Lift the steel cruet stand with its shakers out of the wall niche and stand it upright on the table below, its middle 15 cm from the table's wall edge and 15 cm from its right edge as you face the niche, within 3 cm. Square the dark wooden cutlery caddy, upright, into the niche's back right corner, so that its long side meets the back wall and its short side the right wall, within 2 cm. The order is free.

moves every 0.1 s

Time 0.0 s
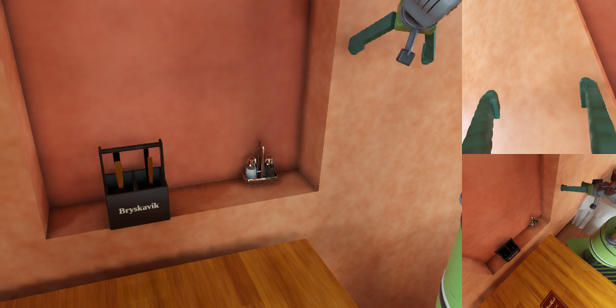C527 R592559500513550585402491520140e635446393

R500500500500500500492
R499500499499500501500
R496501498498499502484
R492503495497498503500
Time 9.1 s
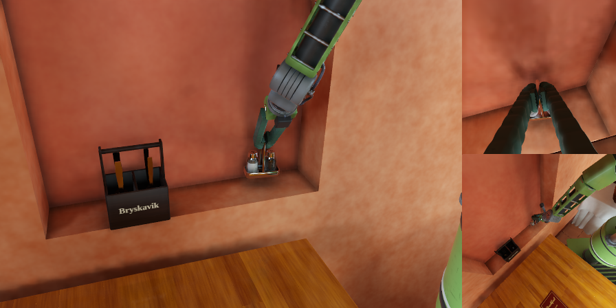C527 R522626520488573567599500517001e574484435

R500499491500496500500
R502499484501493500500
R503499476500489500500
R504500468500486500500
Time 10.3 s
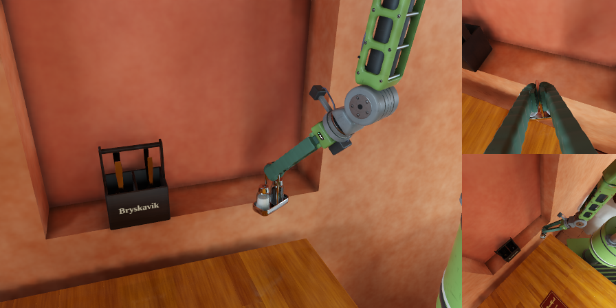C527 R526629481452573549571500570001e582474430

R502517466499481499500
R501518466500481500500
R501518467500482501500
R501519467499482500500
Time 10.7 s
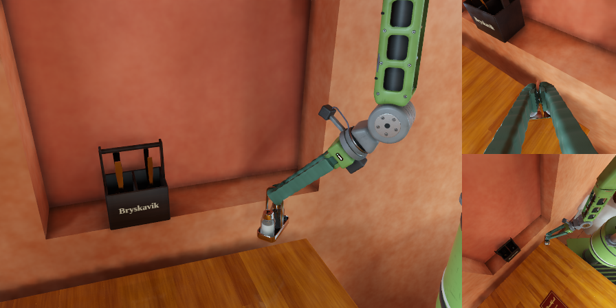C527 R527637464439573532546500589001e579480436

R502519467499482500500
R502519467500482500500
R501519467500482500500
R501520471500484500500
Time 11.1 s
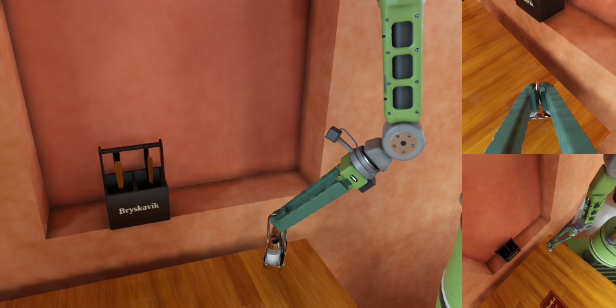C527 R527646449433573514521500598001e575489443

R502520476500486500500
R502520482499490499500
R501519488499493499500
R500516494
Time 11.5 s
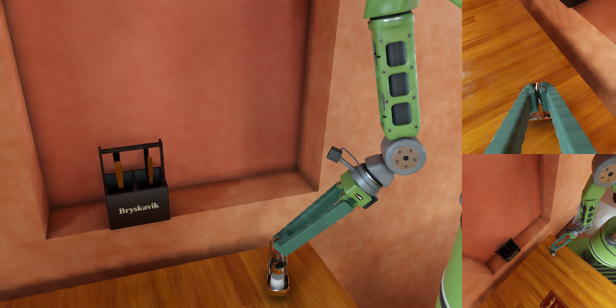C527 R528654441432573504506500600001e571499448

R501512498
R501507500
R500503500
hold
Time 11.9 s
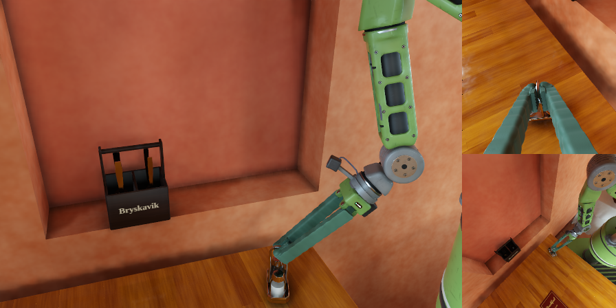C527 R528658440432574502504500600001e570503450

hold
R500500500500500501519
hold
hold
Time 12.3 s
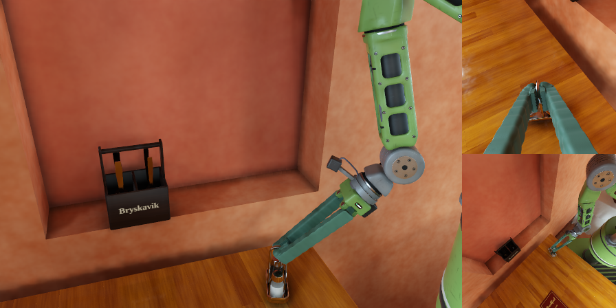C527 R528659440432573502504500600004e570504450

hold
hold
hold
hold
hold
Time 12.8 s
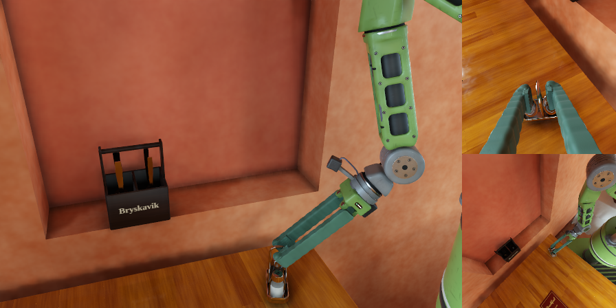C527 R528658440432573502504500600025e570503450

R500497500500500500505
R500492500500500500507
R499486501501499500500
R497480502
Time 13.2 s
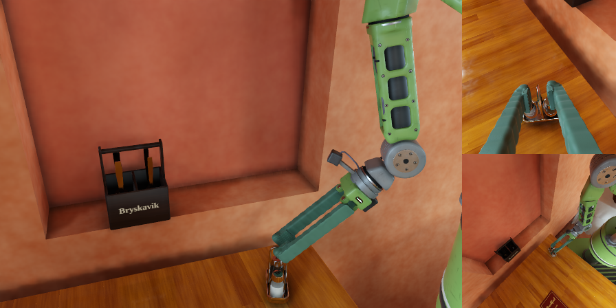C527 R527654440432573502503500600031e571500449

R492474504501499500500
R486470507502498501500
R480467510504497501500
R475466513505496502500
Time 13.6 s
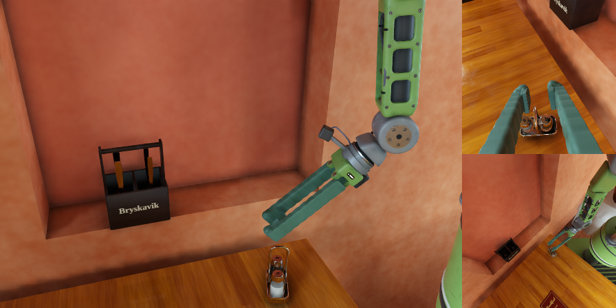C527 R520640444431572503500495600032e577486442

R470467515505495502500
R466468518506494502500
R465469518507494503500
R465468517506494503503
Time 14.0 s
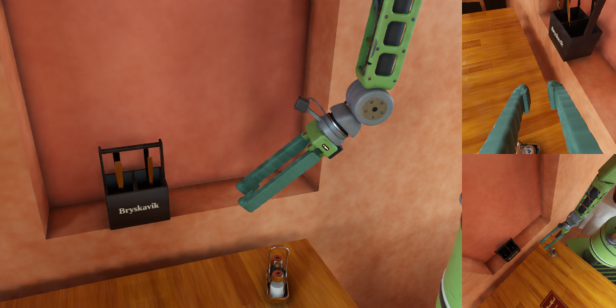C527 R506626451428569504491486599032e583476435

R465468518506494503500
R465469519507495503500
R464469518507495503500
R464470518506495503500
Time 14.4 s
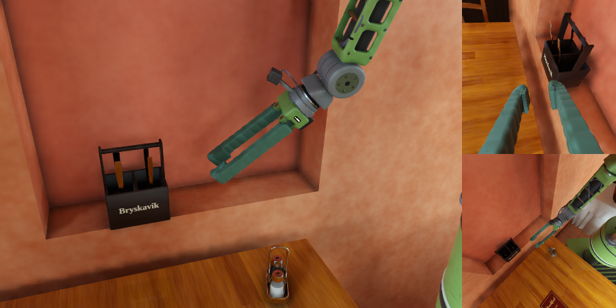C527 R490612459425566504483476596035e586471431

R464473520506495503500
R462476521506495503500
R460480521506495503500
R460482522506495503500
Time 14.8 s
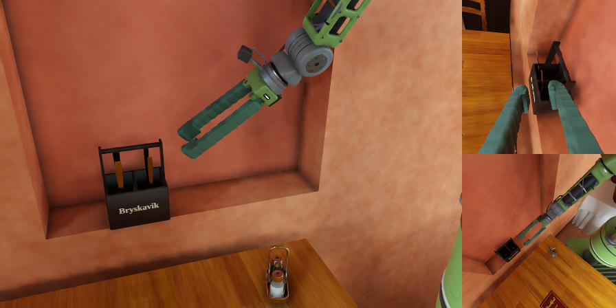C527 R472602469423563503477467591035e584472431

R461485522506496503500
R463488520505496502500
R468490517504497502500
R475491514503498502500
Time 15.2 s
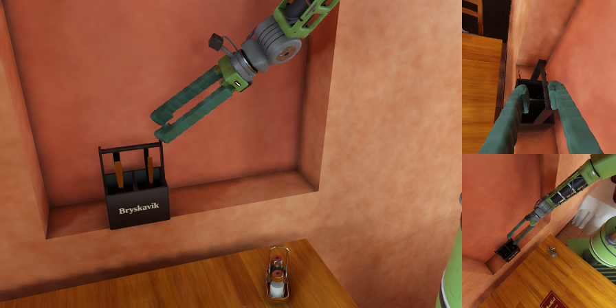C527 R457597477421561503472460587035e579478434

R484494510503498502500
R490496506
R495498503
hold
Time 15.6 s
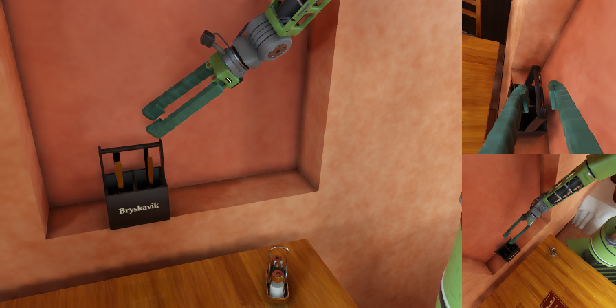C527 R453596479420560503471458586035e577481435

hold
R500500500
R499501500500500500497
R497504500
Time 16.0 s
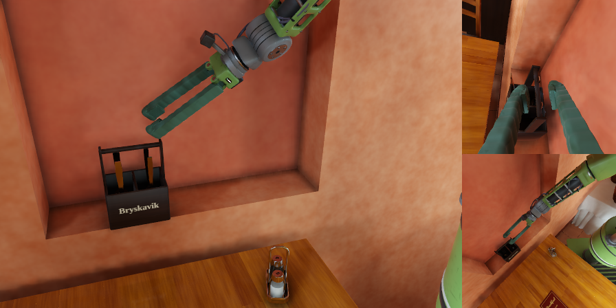C527 R453596479420560503471458586035e577481435

R494508501
R488514502
R483520502
R480522502500501501497
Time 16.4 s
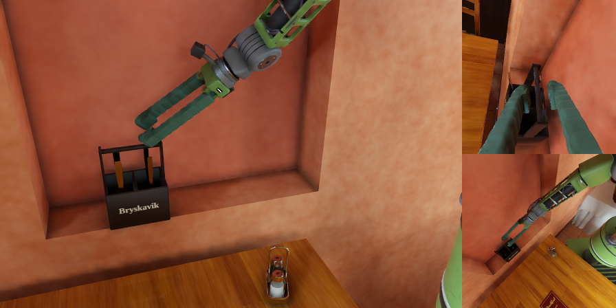C527 R448602480421561503471458586032e573487437

R481522501500501501496
R483519501
R484515501
R487512501
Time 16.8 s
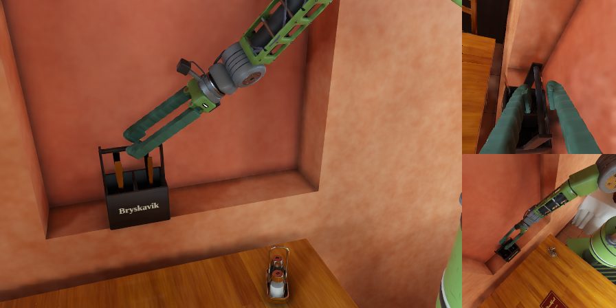C527 R440610480420560503472458586028e566496438

R489509501
R492506501
R495504500
R497501500
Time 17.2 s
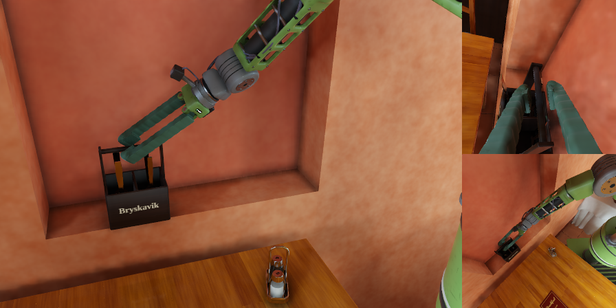C527 R437614481420560503472458586028e564500439

R499500500
hold
R500500500500500500472
hold
hold
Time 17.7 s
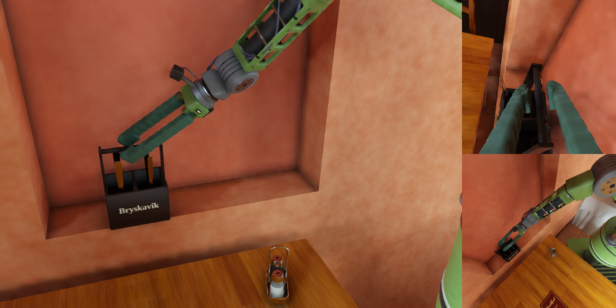C527 R436614481420560503472458586028e563500439

hold
hold
hold
hold
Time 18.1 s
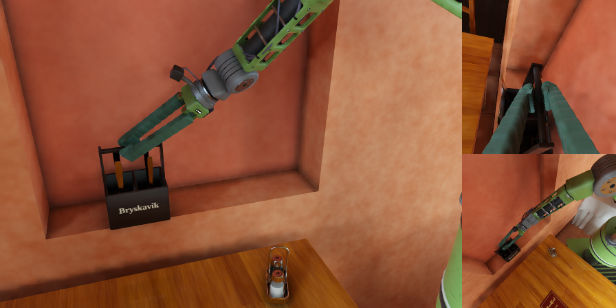C527 R436614480420560503472458586011e563500439

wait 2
R500498500
R500495500
R500491500
R500488500
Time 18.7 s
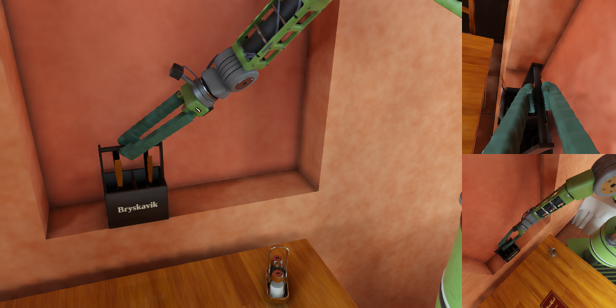C527 R436612481420560503472458586011e564499439

R501490500
R501493500
hold
R500497500
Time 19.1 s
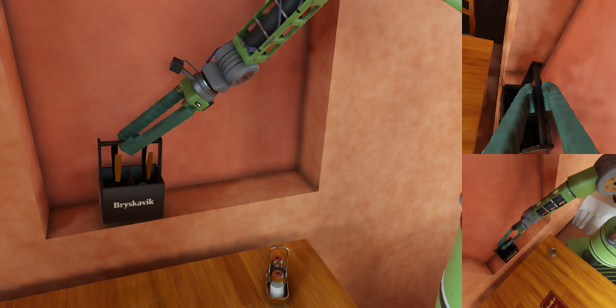C527 R437610481420560503472458586011e565497438

hold
hold
R504498501
R508498502500501500500
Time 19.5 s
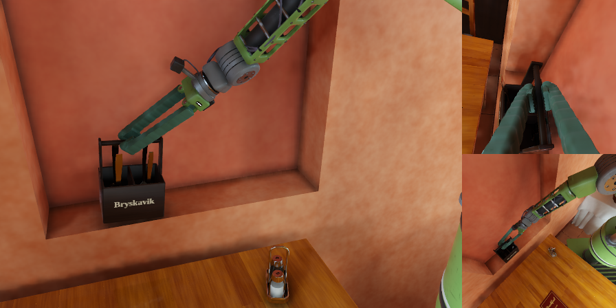C527 R437609481420560504472458586011e565497438

R513497504500502500500
R519496505500503500500
R526497507500503500500
R532497510500504500500
